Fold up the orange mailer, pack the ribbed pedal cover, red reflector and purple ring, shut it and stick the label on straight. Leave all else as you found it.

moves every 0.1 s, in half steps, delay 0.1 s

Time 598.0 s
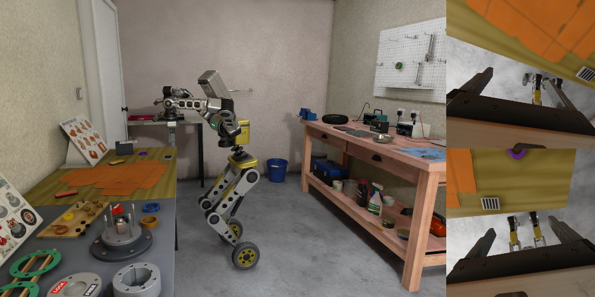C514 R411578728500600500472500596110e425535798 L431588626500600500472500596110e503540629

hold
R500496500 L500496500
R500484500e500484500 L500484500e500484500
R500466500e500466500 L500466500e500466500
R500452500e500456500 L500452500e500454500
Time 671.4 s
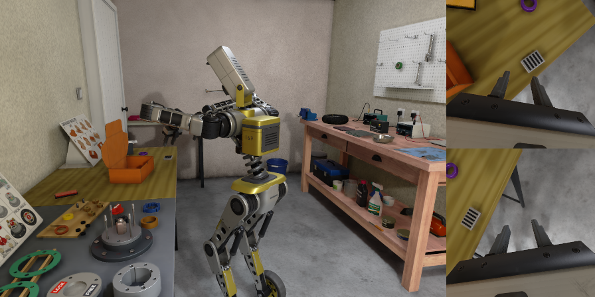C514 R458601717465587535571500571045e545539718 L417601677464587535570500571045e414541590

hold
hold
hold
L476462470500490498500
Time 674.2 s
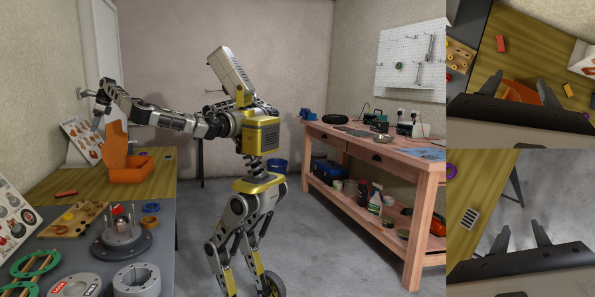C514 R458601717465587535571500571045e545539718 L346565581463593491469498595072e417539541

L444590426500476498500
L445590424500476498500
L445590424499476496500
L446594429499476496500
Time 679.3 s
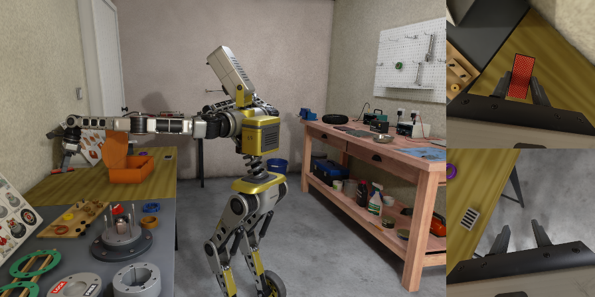C514 R458601717465587535571500571045e545539718 L325599551472594481444500583041e412549553

R521498505494514499535 L521492496505504497500
R545496510488528499500 L544484495511508496500
R557494510488534499500 L557480494513508499500
R567494513484540499500 L566478498515510497500
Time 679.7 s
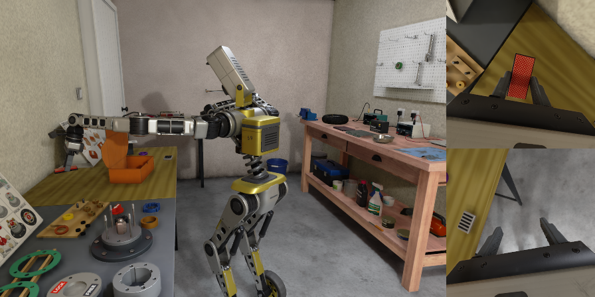C514 R464600719470589535579503561080e547538718 L331597551472595486447497585041e415549544

R576494517480548500500 L576476498517514496500
R584492516478552499500 L584474498517514496500
R587492515478552497500 L587474503518514494500
R586492517478554497500 L588480511520516494500
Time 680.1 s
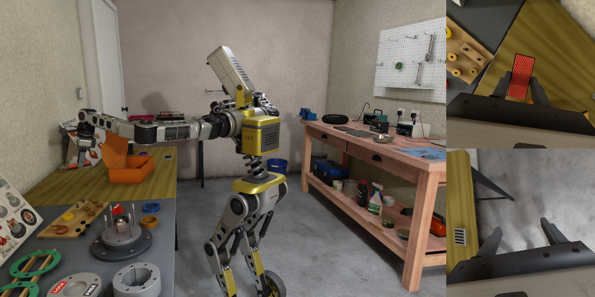C514 R480599722482594530595509529080e558538720 L347592550473596500455487588041e425552524

R584494516480554498500 L588484517520516494500e549540453
R585492515480554498500 L589486524520516494500
R585492513478552497500 L587490531518514494500
R583492514478552499500e564506489 L586494535518514494500
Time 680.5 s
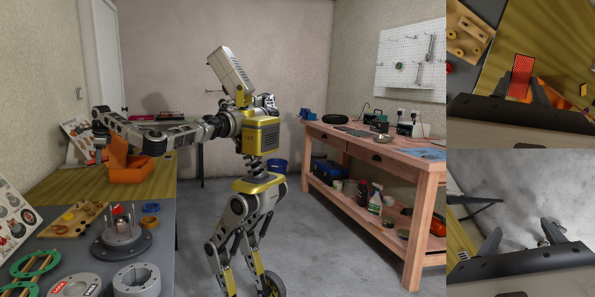C514 R498597725494598520599509487080e572540720 L366589554477596516464476590041e436561513

R583492514478552499500e565506486 L586496537518514494500
R583492514478554497500 L584496539520516494500
R579492513478552497500 L581496540518514494500e534532483
R554494508486534499500 L557498529511510496500e523522491
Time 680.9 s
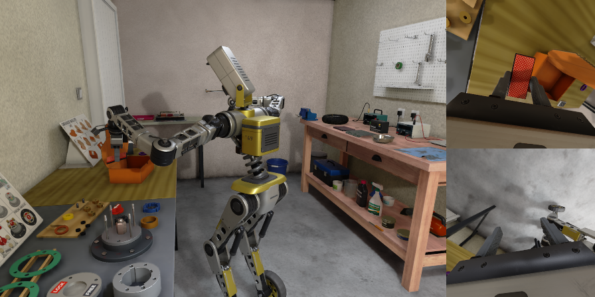C514 R516595728499600504586503449080e587542717 L384588562483594531472465590041e444568508

R522498503494514499500 Le509512498
L502500502502502498500
hold
hold
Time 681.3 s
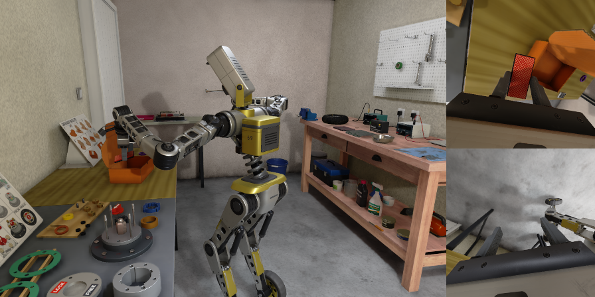C514 R521595729500600500580500440080e592543715 L389588565485593535475462589041e447571507

hold
R498500500 L500500502 B500500502
R496500499 B501500503
R494500499500498500500 L502500502 B501500504
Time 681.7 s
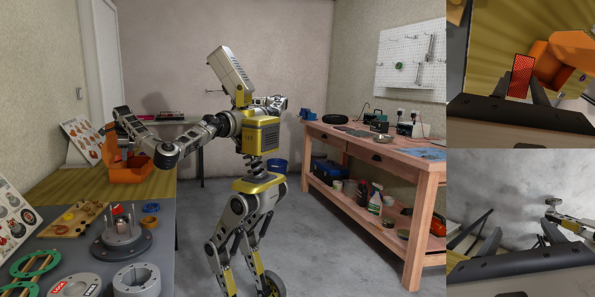C514 R520595729500600500580500441080e592543716 L389588565485592535475462589041e447571507

R494500501 L501500504500502500500 B501500505
R496500501 L501500506 B502500507
R496500499 L500500508500502500500 B502500508
R494500499500498500500 L500500510500502500500 B502500509
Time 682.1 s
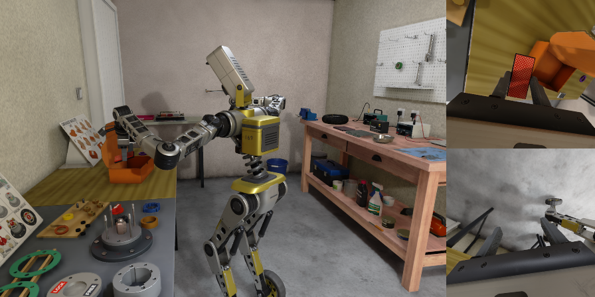C514 R517595729500600500582500443080e588543717 L389588564484592535474462589041e448570506

R494500499 L500498510500504500500 B502500510
R496500499 L499498512500504500500 B503500512
R496500499 L499500516500504500500 B503500513
R494500499500498500500 L500500518500504500500 B503500514
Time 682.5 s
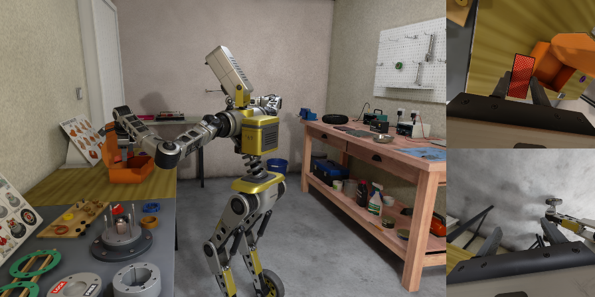C514 R510595729500600500584500446080e581543721 L389588562484593535473462589041e449569504

L500500520500506500500 B503500514
R496500499 L499500522500506500500 B504500515
R496500501 L499500524500506500500 B504500517
R494500501 L499498524500506500500 B504500518
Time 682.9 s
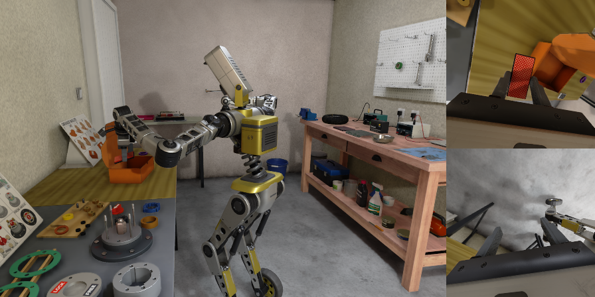C514 R503595729500600500587500451080e576543723 L390588562484593534473463589041e450568503

R494500499500498500500 L498498526500506500500 B504500519
L498500528500506500500 B504500519
R498500500 L497500530500508500500 B504500520
R498500500 L497500532502508500500 B505500521
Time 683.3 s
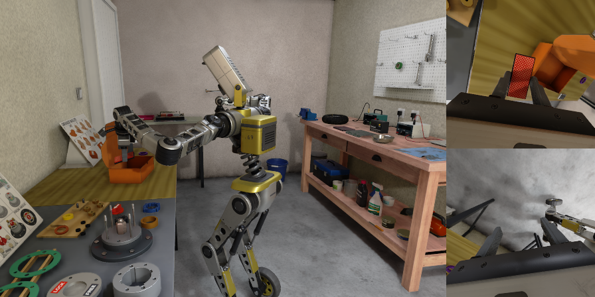C514 R493595728500600500590500456080e567542727 L390588561484593534472463589041e451565501

R496500499 L497498532502508500500 B505500522
R496500499 L497500534500508500500 B505500522
R498500498 L497500534500508500500 B505501523
R498500498500498500500 L496500536500508500500 B506501524
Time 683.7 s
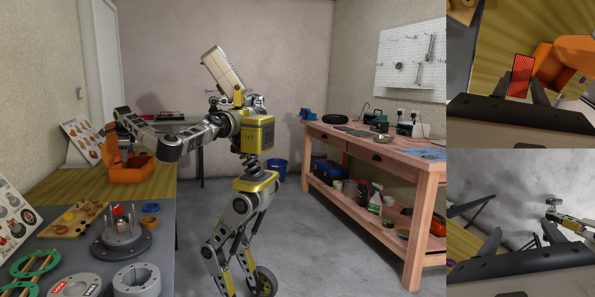C514 R483595726500600500593500462080e556542730 L390588560484593534472462588041e452562499

R496500499 L496500536500510500500 B506500524
L497498540500510500500 B505500524
L497498542500510500500 B505500524
L497500540500510500500 B506500525
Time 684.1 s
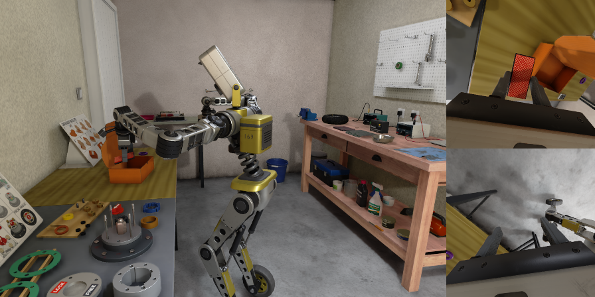C514 R472595724500600500595500470080e544542733 L391587560484593534472462588041e453558497

R498500500 L495500540500510500500 B506500525
R498500500 L495498540500510500500 B506500525
L495498540502510500500 B505500525
L497500540502510500500 B506500526
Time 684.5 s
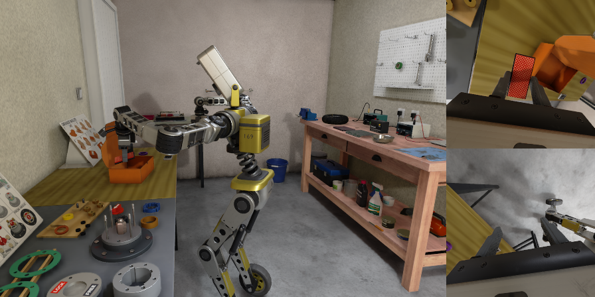C514 R461595720500600500597500477080e532542735 L391587559484593534472463588041e453554496

L497500540500510500500 B506500526
L495500542500510500500 B506500525
L494500544500510500500 B505500525
L495498542500510500500 B505500525
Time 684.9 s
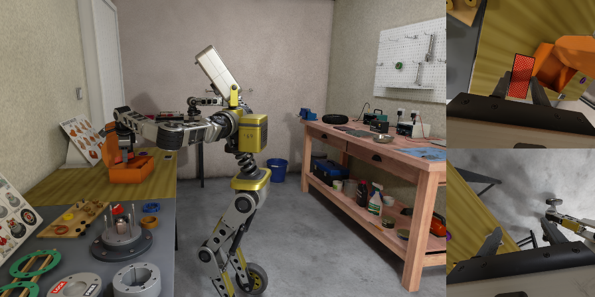C514 R450595716500600500599499485080e520542737 L391588559484593534471462588041e454551494

L495498540500510500500 B506500524
L495498542500510500500 B506500524
R502500500 L495500542500508500500e475476519 B505501524
R502500500 L495500540500508500500e478476518 B505501523
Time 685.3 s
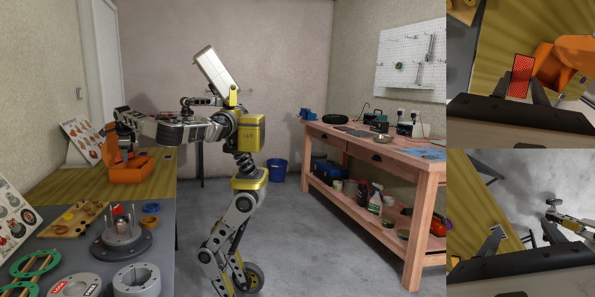C514 R439595711501600500600499493080e506542737 L391588560484593534471463588041e454546494

L496498538502510502500e478482518 B505500522
R502500502 L495500540500510500500e476488517 B505500522
L495500540500508500500 B505500521
R503500503 L496498536500508500500 B505500520
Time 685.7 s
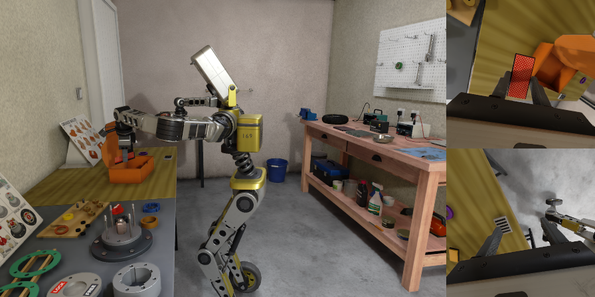C514 R431595707500600500600500499080e498542736 L391587560484593534471463588041e454543494

L497500534500508500500 B504500520
R502500502500502502500 L497500534500508500500 B504500519
R504500501 L497500532502508500500 B504500518
R503500503 L495498532502508500500 B504500517
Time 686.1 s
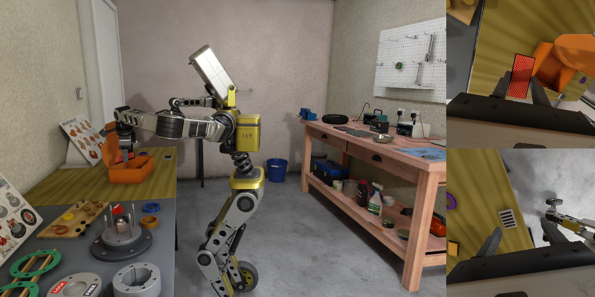C514 R424595702500600500600500504080e488543736 L391588561484593534472462588041e454541494

L495498532500508500500 B504500516
R502498502 L496500530500508500500 B503500515
R503500505500502500500 L496500528500506500500 B503500514
L497498524500506500500 B503500513
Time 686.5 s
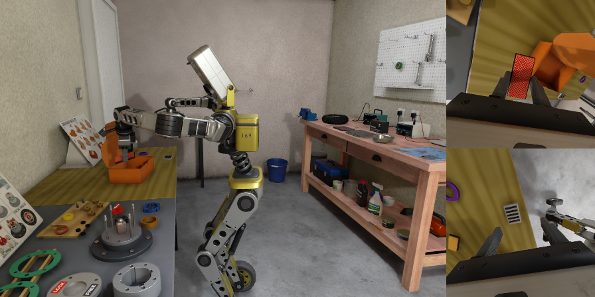C514 R419595699500600500600500508080e483543735 L390588561484593535472462588041e454540495

R503500503 L497498522500506500500 B503500512
R503500503 L497500522500506500500 B502500511
R503500503 L498500520 B502500510
R505500505500502500500 L498500518500504500500 B502500508
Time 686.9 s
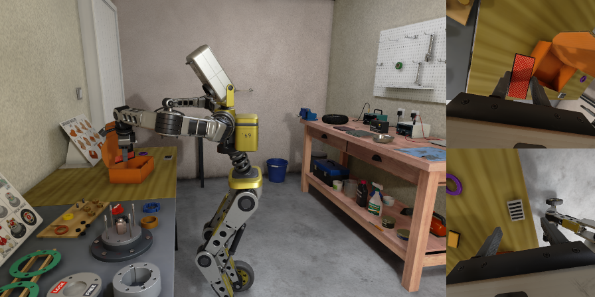C514 R416595696500600500599500511080e478543734 L390588562485593535473462589041e453539496

L496500518500504500500 B502500507
R503500505 L497500516500504500500 B501500506
R503500503 L497498512e494490507 B501500504
R505500503500502500500 L498498510500502500500 B501500503
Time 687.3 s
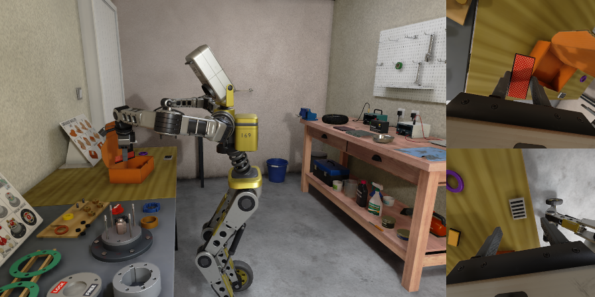C514 R414595695500600500599500512080e475544734 L390588563485593535474462589041e452538496

R503500505 L498498508500502500500
R503500505 L499502506500502500500
R503498503 L499500504
L499500504
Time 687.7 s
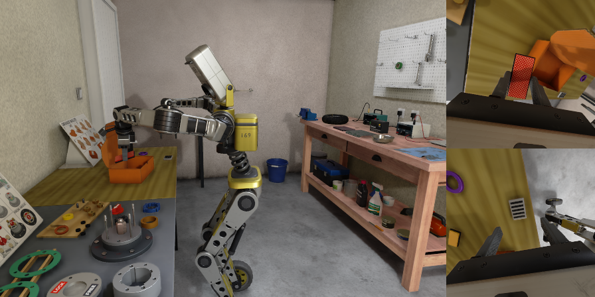C514 R414595696500600500599500511080e475544734 L389588564485593535474463589041e452537497

R502500502500502500500
L500500502
hold
hold
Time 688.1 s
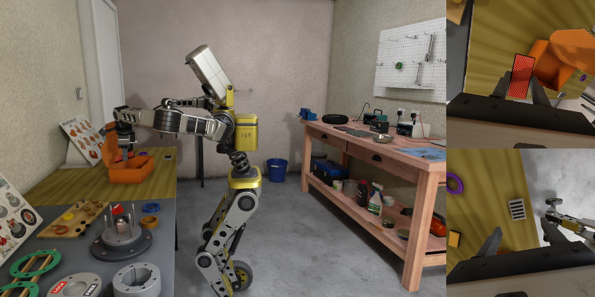C514 R415595696500600500599500511080e476544734 L389588565485593535474463589041e451537498

R498506500
R492536500
R487568501
R491586502
